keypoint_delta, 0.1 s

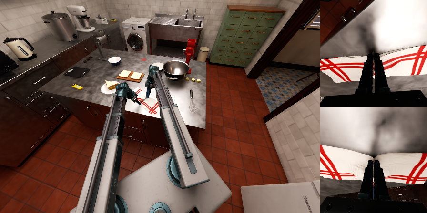R -111 676 652, -26 92 -28, 73 0 -68, 2. L -175 677 576, 27 93 26, -70 0 72, 4. Camera 696, 0 78 63, 100 0 0

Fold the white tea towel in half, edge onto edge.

R508500498496499510486499512 L488500520510499496509499483
